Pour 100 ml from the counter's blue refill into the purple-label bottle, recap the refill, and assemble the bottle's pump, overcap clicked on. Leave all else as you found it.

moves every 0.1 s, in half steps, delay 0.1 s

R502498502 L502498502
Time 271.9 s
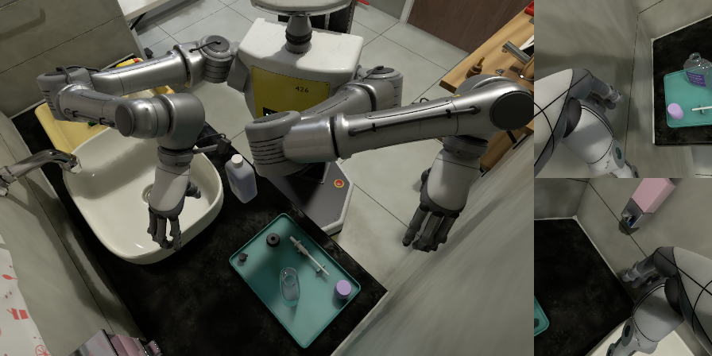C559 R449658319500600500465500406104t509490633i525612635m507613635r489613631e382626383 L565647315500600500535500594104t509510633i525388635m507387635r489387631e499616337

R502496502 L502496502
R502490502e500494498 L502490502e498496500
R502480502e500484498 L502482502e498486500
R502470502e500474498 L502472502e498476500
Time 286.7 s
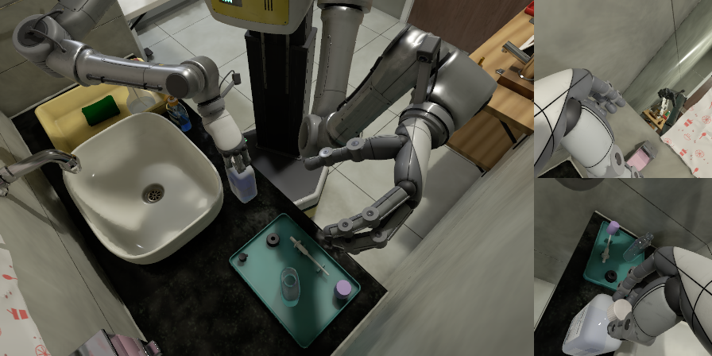C559 R471673367500600500548500412023t515530634i526569635m507570635r489544571e374610402 L512591297404525485488511599089t510502633i525395635m506396635r489395631e530655370

Rt505539482i497481493m499481491r500500497 L490586570505520488500e576564574
Rt505540481i497479492m499480490r500500497 L488584569505522490500t500501500e562556575
Rt505541480i496477492m499478490r500500497 L484584569505522490500e558550575
Rt505540481r500500497 L482586567505520488500
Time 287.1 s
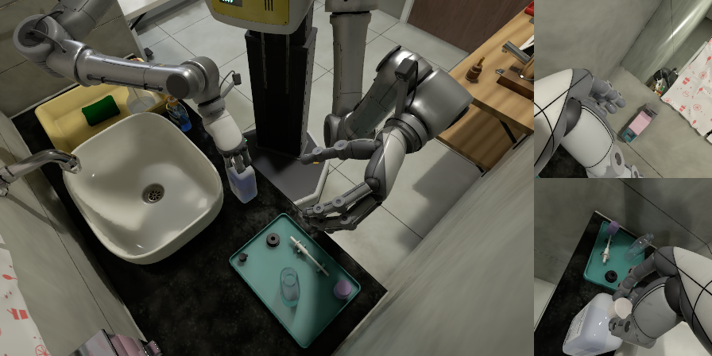C559 R472674367500600500548500412020t516533633i526568635m505569634r489544568e374610402 L510607310405532498500508600088t510501634i525397635m506397635r489395631e542665382

R500492502t504539482i496478492m501479491r500500497 L480586567505520488500e540538576
R498482502t504537483i498480492m502482491r500501497 L474584567505520488500e546532576
R498456502t503533486i498482493m501484492r500501497 L467582564505520488500e532528572
R500432504t502529489i498484495m499485494r500501497 L461580560503520488500e529522566
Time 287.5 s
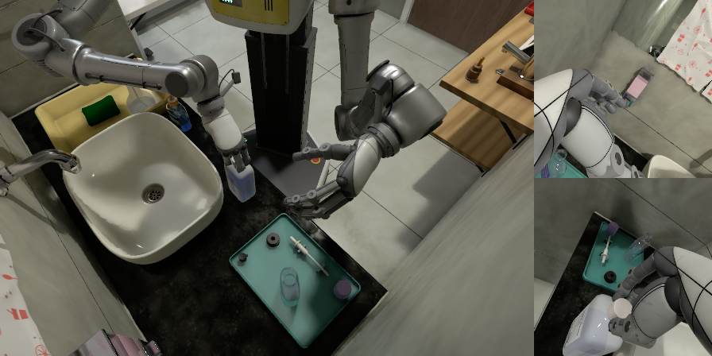C559 R471671367500600500548500412020t516532634i526568635m508568635r489544564e373609402 L505626323409540511514504599089t510502634i525397635m506397635r489395631e551674399

R500412504t502526490i497487495m499487494 L453570552503518490500e531514554
R500406502t501524492i498487496m500488495r500501498 L454558542504514492500e518510537
R500406502500504500500t501522493i498488496 L467536526502510494500e501506520
R500412500500510500500t501522493m499488495r500502499 L481516513
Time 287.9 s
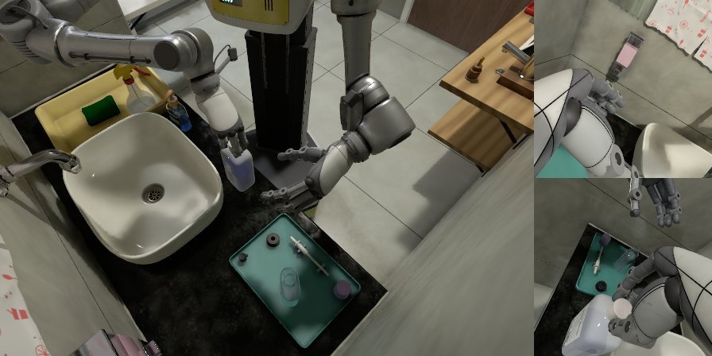C559 R472652367500600499547499412021t515531634i526568635m507569635r489546561e373595399 L496640334414546523526501597089t510502634i525397635m506397635r489395631e556678412

R500424496500528500500t501523492 L494504506500502498500
R502438492502548500500t501524492 L498500504
R505450486500564500500t501526491i497487496m500487494e554478463
R503456482500572502500t502528490i497486495m500486494
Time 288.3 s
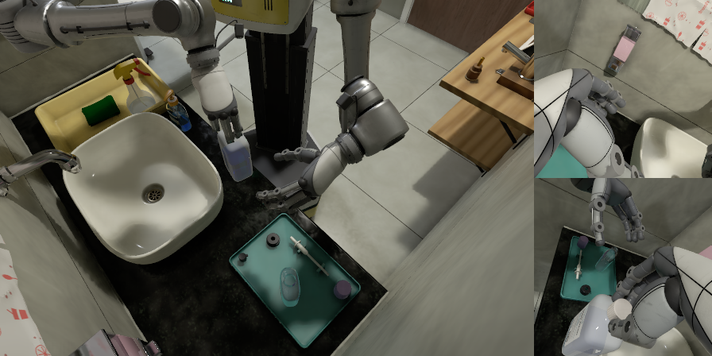C559 R472638365501600500518500402021t515531634i526568635m507568635r489547560e379587394 L495641334415546524527500596089t510502634i525397635m506397635r489395631e556678412

R503462478500574502500t502529490
R505464478500576502500t502528490e580444462 Le498502498
R505464476500576502500t502528490e584414466
R503464474500576504500t502528490e581398476
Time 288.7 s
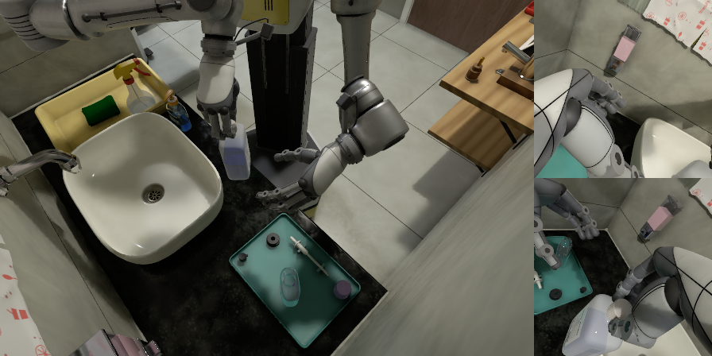C559 R473631360501600500465501406021t515531634i526568635m507568635r489547560e395577386 L495641334415546524527500596089t510502634i525397635m506397635r489395631e556678412

R503466472500576502500t502527490e583404484
R503466472500576502500t502527490e581412492
R502466470500576502500t502527490i498487495m499487494e580416498
R502468468500574502500t502527490e580424504
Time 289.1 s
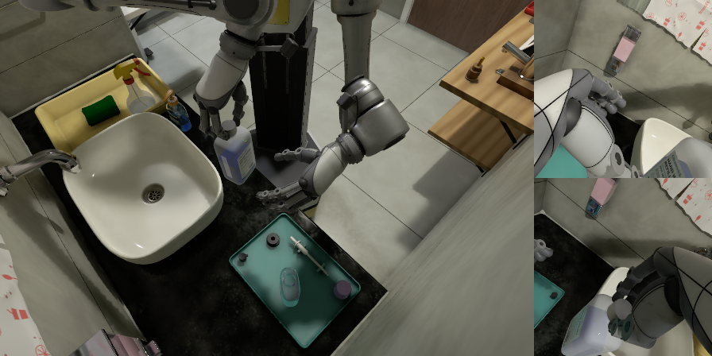C559 R474625353500600501421500439021t515531634i526567635m507568635r489547560e412558384 L495641334415546524527500596089t510502634i525397635m506397635r489395631e556678412

R502470468500574500500t502527490e578438506
R504474468500574500500t502527490m499486494e578450508
R504480466500574500500t502528490i497486496e580466506
R504488464498574502500t502528489i497486495e580484504
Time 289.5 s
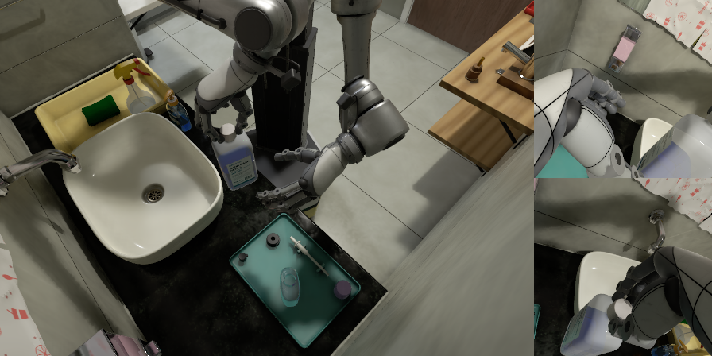C559 R474621347500600501402500482020t515531634i526567635m507568635r489547560e424548385 L495641334415546524527500596089t510502634i525397635m506397635r489395631e556678412

R502504470498574500500t502528489e574502500
R501516476498570500500t502528490e564518497
R501518486498556500500t502527490e542530494
R500514496500540500500t502528490e520534493
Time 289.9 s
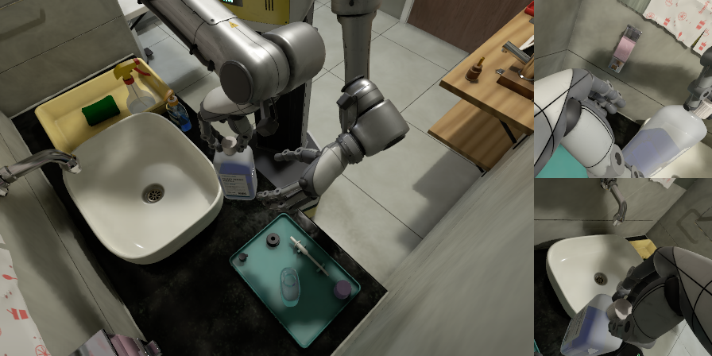C559 R475623340499600500408499538020t515531634i526568635m506568635r489547560e440549385 L495641334415546524527500596089t510502634i525397635m506397635r489395631e556678412

R498508502500520498500t501527490
Rt501527490
Rt501527490
Rt501527490
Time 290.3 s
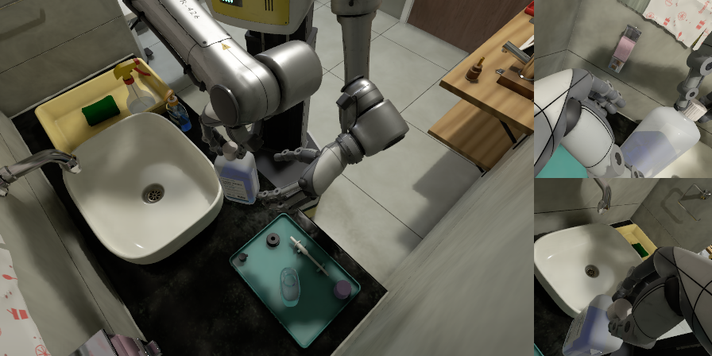C559 R475625339500600500412500547021t515531634i526568635m506568635r489547560e441552385 L495641334415546524527500596089t510502634i525397635m506397635r489395631e556678412

Rt501527490
R498496504t501527490
Rt501527490 L494502506
Rt501527490 L482506509e500502504
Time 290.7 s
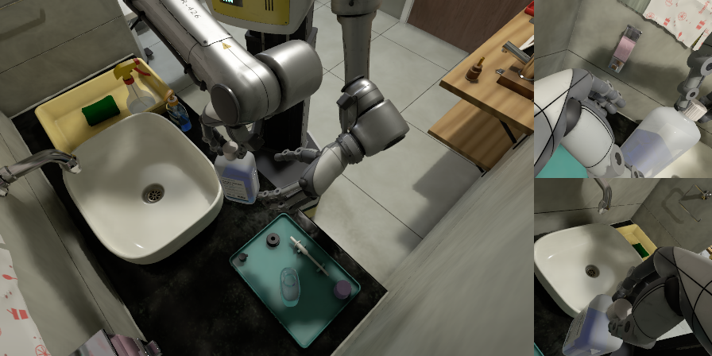C559 R475625339500600500411500546021t515531634i526568635m506568635r489547560e441552385 L495641334415546524527500596089t510502634i525397635m506397635r489395631e555678412

R498494504t501527490 L467514512e511502511
Rt501527490 L453522516e501504516
Rt501527490 L443528517e493506520
Rt501527490 L439528519e497504518
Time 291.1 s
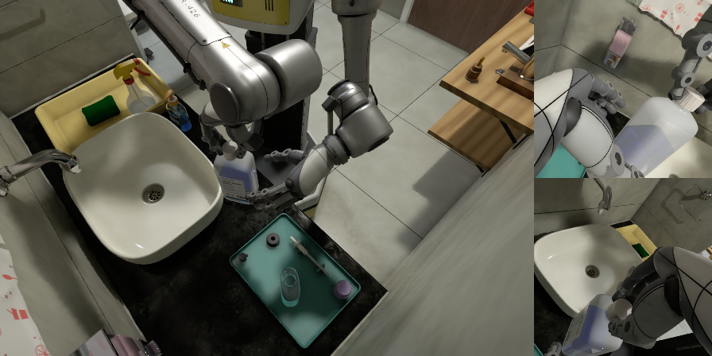C559 R475625339500600500411500546021t515531634i526568635m506568635r489547560e441551385 L487645336415546524527500596089t510502634i525397635m506397635r489395631e556679415

Rt501527490 L445524517e503502512
Rt501527490 L459518514e512500507
Rt501527490 L475512511e516498501
Rt501527490
